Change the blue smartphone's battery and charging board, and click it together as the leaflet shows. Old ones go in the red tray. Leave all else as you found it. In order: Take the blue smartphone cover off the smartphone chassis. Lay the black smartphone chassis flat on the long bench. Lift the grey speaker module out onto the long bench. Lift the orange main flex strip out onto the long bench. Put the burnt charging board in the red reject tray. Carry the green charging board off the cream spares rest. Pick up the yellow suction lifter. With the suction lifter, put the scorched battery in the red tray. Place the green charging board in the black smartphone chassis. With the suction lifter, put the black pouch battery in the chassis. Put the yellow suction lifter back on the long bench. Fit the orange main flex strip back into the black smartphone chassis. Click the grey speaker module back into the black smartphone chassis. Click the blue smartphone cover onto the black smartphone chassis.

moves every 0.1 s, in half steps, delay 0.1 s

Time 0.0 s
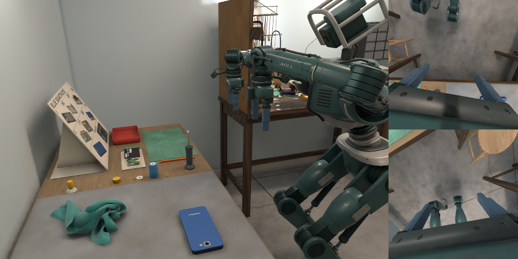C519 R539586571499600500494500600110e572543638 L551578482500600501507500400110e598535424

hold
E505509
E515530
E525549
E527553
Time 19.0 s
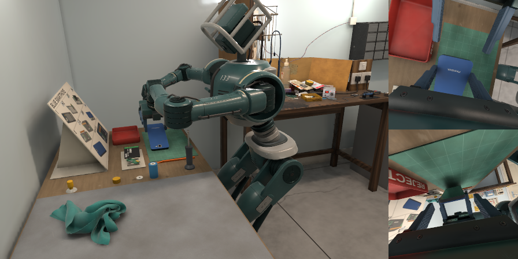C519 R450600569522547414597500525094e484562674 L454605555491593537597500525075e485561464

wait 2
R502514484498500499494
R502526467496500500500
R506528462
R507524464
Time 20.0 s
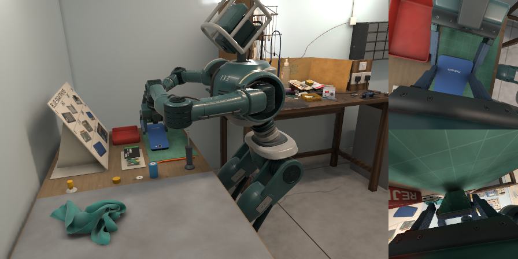C519 R452608557522545413597501525088e476565668 L454605555491593537597500525075e485561464

R504508482e489502490
Re497502497
hold
R500500500500500500460
R500500500500500500460
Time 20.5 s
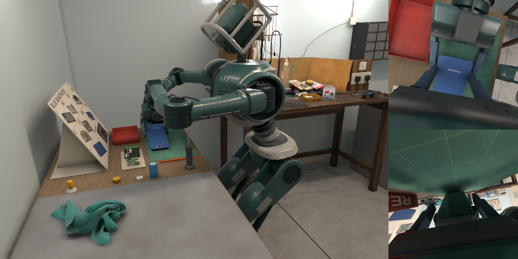C519 R453610553522545413597501525088e474566665 L454605555491593537597500525075e485561464

R500500500500500500460
R500500500500500500460
R500500500500500500490
R500500500500500500490
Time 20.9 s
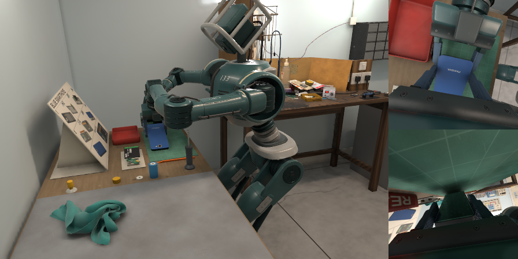C519 R453610553522545413597501525074e474566665 L454605555491593537597500525075e485561464

R500500500500500500490
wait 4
L501494498
L501488496
L502484494
L502484494
L502474488
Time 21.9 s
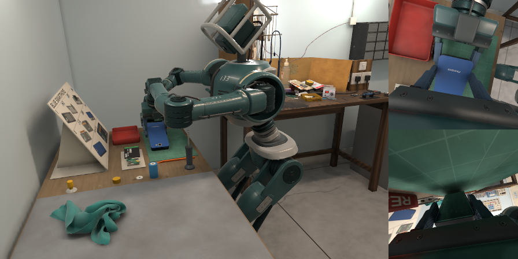C519 R453610553522545413597501525074e474566665 L454604554490592537597500525075e485560464

L506466483498504499500
L515474476495516502500
L525488473492530504500
L534500466490542505500
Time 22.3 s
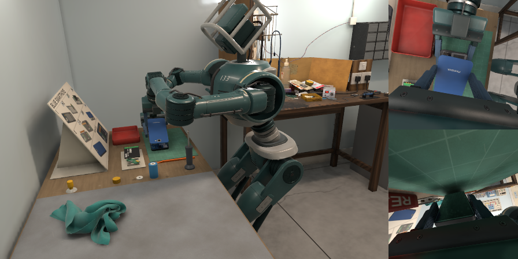C519 R453610553522545413597501525074e474566665 L456597550492593536599502516075e487557461

L538506461486552508500e515494476
L541510458485558507500e515494478
L544512456485560507500e514500480
L544512456485560507500e514502480
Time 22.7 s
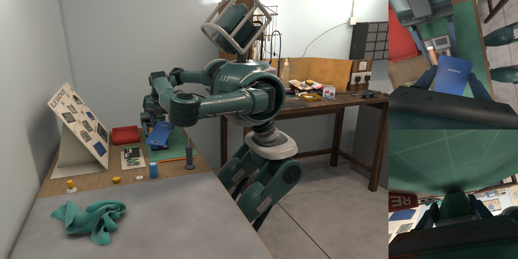C519 R453610553522545413597501525074e474566665 L465599541500596528597507475075e490556456

L542510456485560507500e516494478
L542510456485560507500e516496478
L542510456484560509500
L540510455484560509500
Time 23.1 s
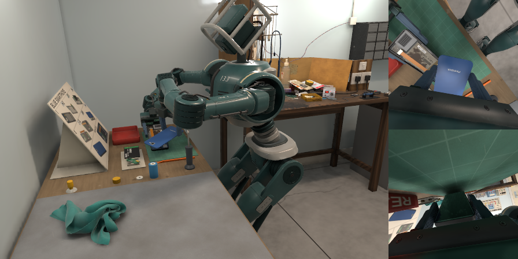C519 R453610553522545413597501525074e474566665 L474601531504599516574508433075e493556451

L540512455485558507500
L537514458485554507500
L533520463487548506500
L522538474490534503500
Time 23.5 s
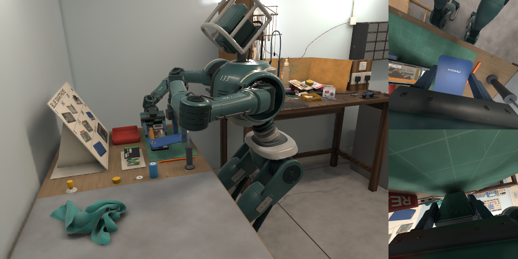C519 R453610553522545413597501525074e474566665 L483604521501600504539503408075e497556446

L514554486495522502500
L507552494497510501500
L501542498
L500532500
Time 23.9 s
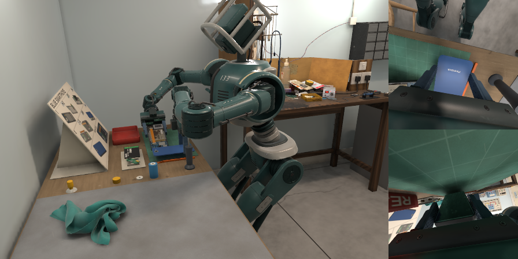C519 R453610553522545413597501525074e474566665 L485615518501600500525500403075e499561444

L500524500
hold
L500514500504500501512
hold
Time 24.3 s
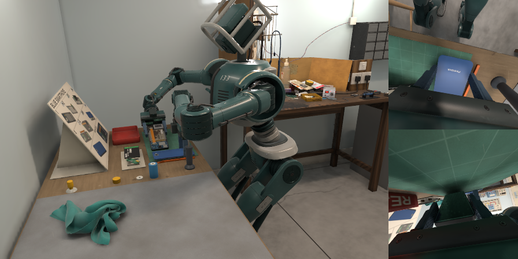C519 R453610553522545413597501525074e474566665 L485617518501600498525498403075e498563445

hold
hold
hold
hold
L501510498504500500518
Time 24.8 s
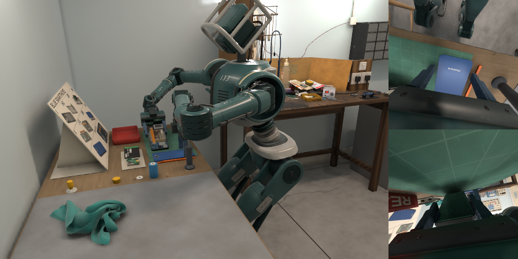C519 R453610553522545413597501525074e474566665 L485617518500600498525498403086e498563445

L501508498
hold
hold
hold
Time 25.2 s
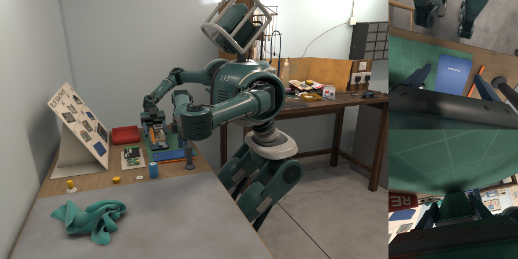C519 R453610553522545413597501525074e473566665 L485617518501600498525498403103e498563445

L501502498
L498480499506496500500
L495458502509492499500e508474490
L491460507510482495500
L484474513515470493486
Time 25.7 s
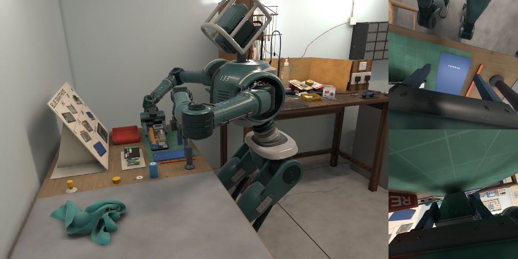C519 R453610553522545413597501525074e473566665 L485613518501600501528501404104e499561444

L477486517521458489500
L473492520526450486500
L470496523530446483500
L466498524530442483500
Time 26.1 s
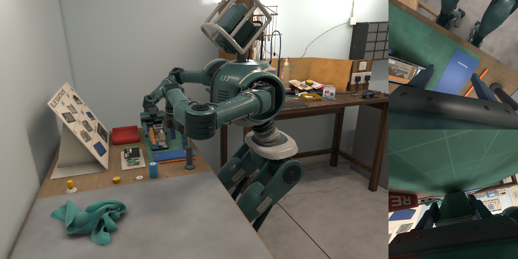C519 R453610553522545413597501525074e474566665 L481609521506599514551509415090e502562442

L463500525530442483500
L463498525531442484500
L462498522531440484500
L462496522531442484500
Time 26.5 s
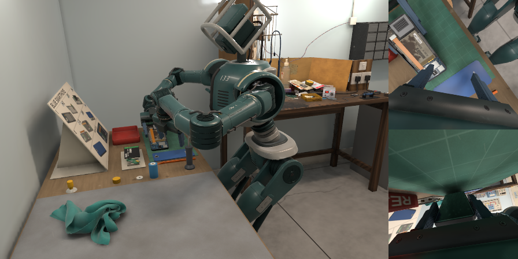C519 R453610553522545413597501525074e474566665 L472608528506590543587516454090e505568439

L462498522529442485500e519516488
L463498520529444485500
L467496515526452486500
L474498512521462491500
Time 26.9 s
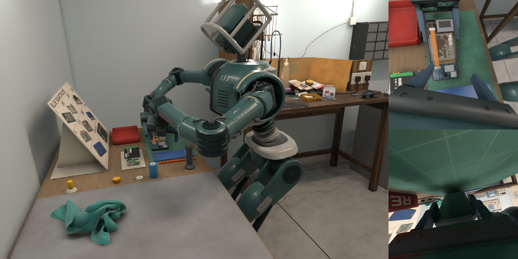C519 R453610553522545413597501525074e473566665 L465608532495580560599510494090e509572436

L481498510513474494500
L489498507508484496500
L492500504505490498500
L496500500503494497500
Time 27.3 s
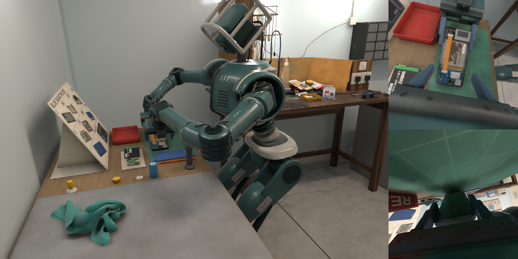C519 R453610553522545413597501525074e474566665 L459607535484572568598501522090e511575436

hold
hold
hold
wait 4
L500518500
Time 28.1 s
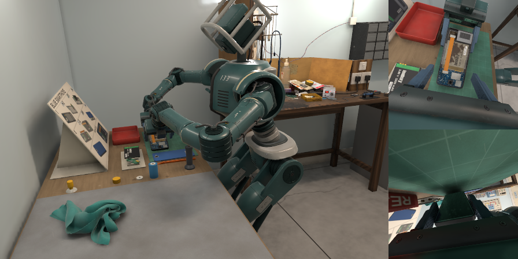C519 R453610553522545413597501525074e474566665 L459607535483571568597500525090e511575436

L501532498
L501532498
L501524498
L502512501
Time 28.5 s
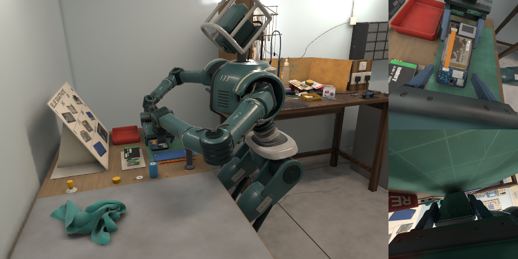C519 R453610553522545413597501525074e474566665 L459613535483571568597500525090e512577436

hold
L500500500
L500500500500500500460
L500500500500500500460
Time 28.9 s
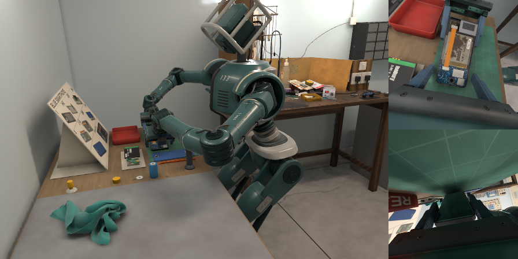C519 R453610553522545413597501525074e474566665 L459614535483571568597500525090e512578436

L500500500500500500460
L500500500500500500460
L500500500500500500490
L500500500500500500490
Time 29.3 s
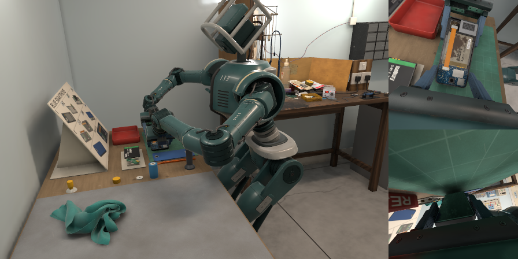C519 R453610553522545413597501525074e473566665 L459614535483571568597500525074e512578436

L500500500500500500490
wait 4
R500500500500500500514
hold
hold
hold
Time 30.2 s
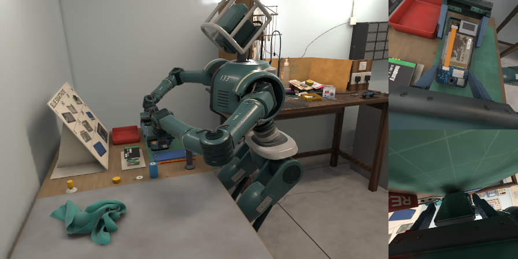C519 R453610553522545413597501525088e473566665 L459614535483571568597500525073e512578436

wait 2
R499486504
R497462509 L500504500
R498454512500496504500 L500506500
R500462511505486510500 L500508500
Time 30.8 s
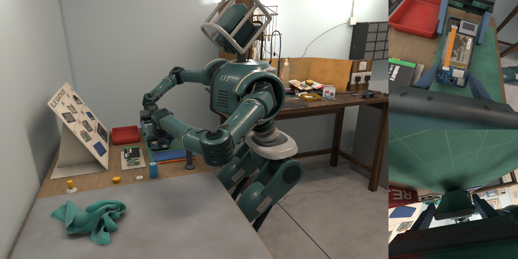C519 R453607554522545413597501525088e474564666 L459614535483571568597500525073e512578436

R502476507510480514460 L500508500
R504490506512474519460 L500510500
R506498507513468524460 L501510498
R505500508516462527460 L501510498
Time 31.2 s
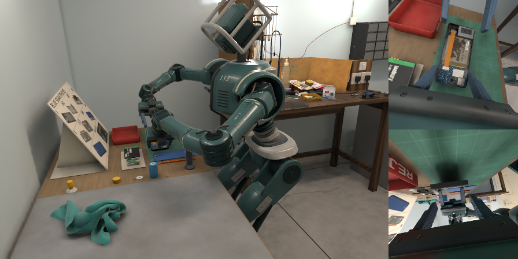C519 R453600556528553420592509539074e473560665 L459615535483571568597499525074e512579436

R505502508518458532467e472472466 L501508498
R505504510521454535500e471462462 L501508498
R504504512522450538500e472466460 L501508498e503500497
R502506511522448538500 Le503496497
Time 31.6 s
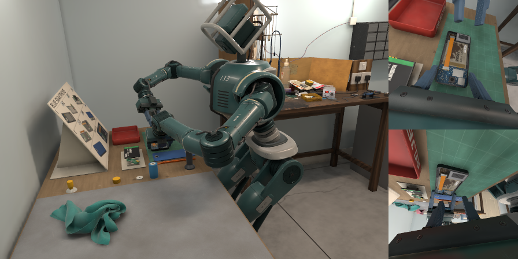C519 R454600558536568436575520563042e467554658 L459616535483571568597499525074e512579436

R500506511522450538500
R500508511522450538500
R500506511522450538500
R498506510522452538500
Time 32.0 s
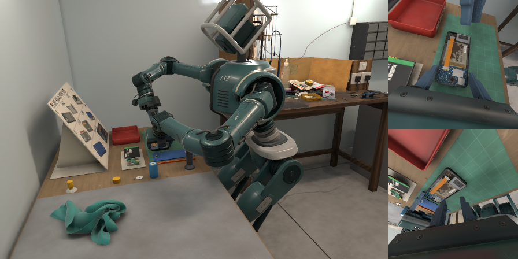C519 R455602561531589467532523592032e462548649 L459616535483571569597499525073e512579436

R497506509521454535500
R497506508517460530500e492472465
R498508506514468524500
R496508505513472522500
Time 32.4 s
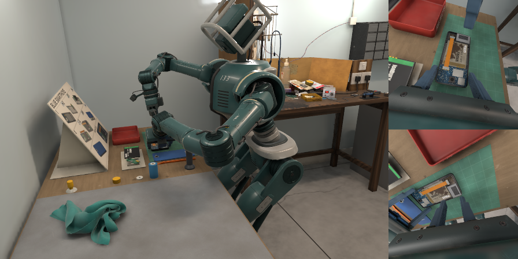C519 R454603563513599490494510599032e459542642 L459616535483571569597499525073e512579436

R497516503509478516500
R499528502505486510500
R502528501502494505500
R500514500502498501500
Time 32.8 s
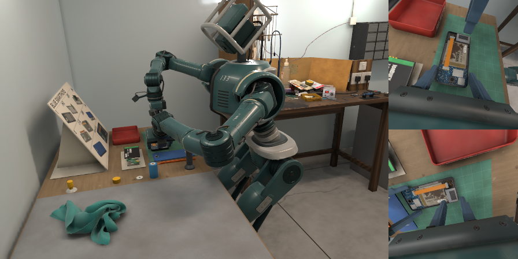C519 R454607564501600499476501597032e458541638 L459616535483571569597499525073e512579436

hold
R500500500
hold
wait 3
R500514496499500502500
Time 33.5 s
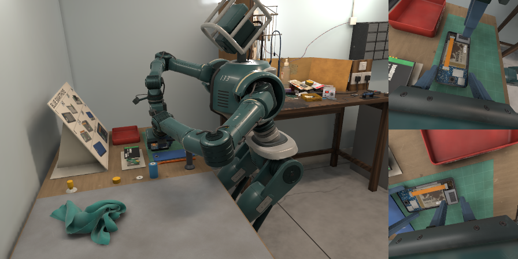C519 R454609563500600500476500597032e457541637 L459616535483571569597499525073e512579436

R499528491
R500526494
R499516497
R498514499499498502500
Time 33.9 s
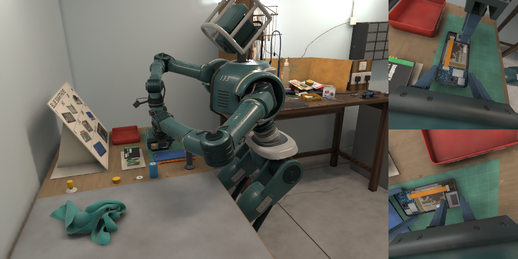C519 R454613562499600500476500597032e456543636 L459616535483571569597499525073e512579436

R500514500
R500508500500500500500
hold
R500502500500500500468
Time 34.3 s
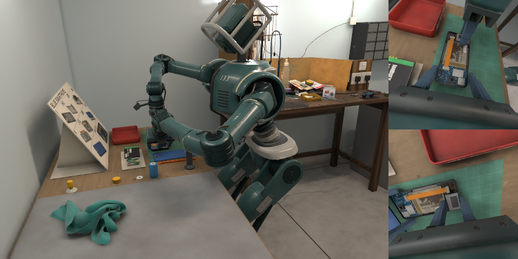C519 R454615562499600500475500597032e456544636 L459616535483571569597499525073e512579436

hold
hold
hold
hold
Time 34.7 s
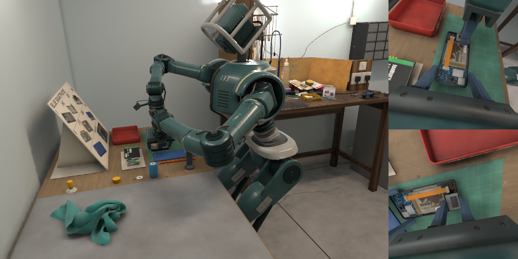C519 R454615562499600500475500597028e456544636 L459616535483571569597499525073e512579436

hold
R500496500
R500488500
R502472505
R509464516e513478517
R525474543501500498500e522482544
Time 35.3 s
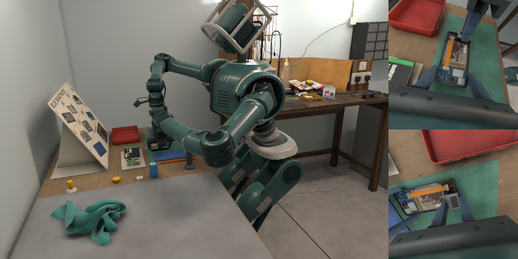C519 R454611563499600500475500597028e457543637 L459616535483570569597499525073e512579436

R540488570
R545498580
R544508576
R532526552
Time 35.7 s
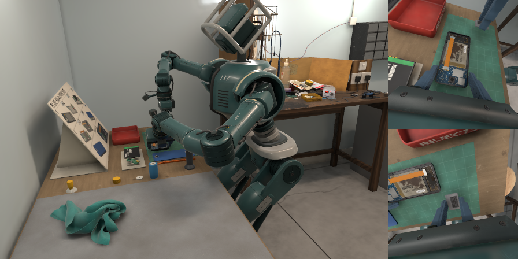C519 R462609576499600499475500597028e464542650 L459616535483570569597499525073e512579436

R516540525501502498500
R505536508
R501524503
R500512500
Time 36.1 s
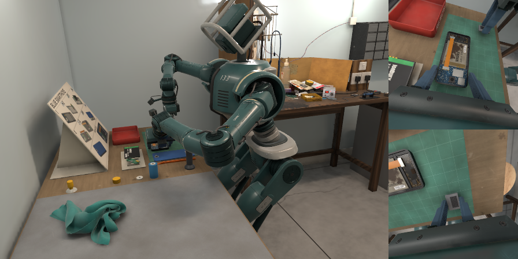C519 R467616584500600500476500597028e467546657 L459616535483570569597499525073e512579436

R498504499500498500510
hold
hold
hold
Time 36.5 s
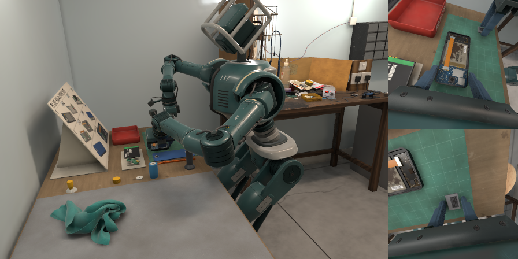C519 R466617584500600500475500597037e467547657 L459616535483570569597499525073e512579436

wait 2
R498474495
R493452485500502500540e499470487
R479460454500500500540
R463482422500500500540
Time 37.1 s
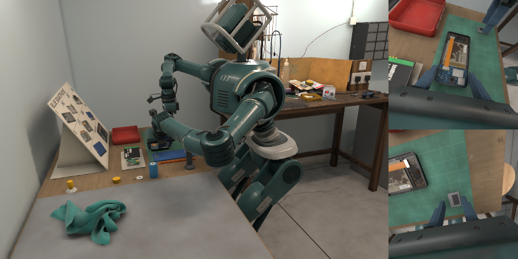C519 R466613583500600500475500597038e467544656 L459616535483570569597499525073e512579436

R455496402502500501540
R454502398499500502540
R457502403499500502540e468494403
R460504413499500502533
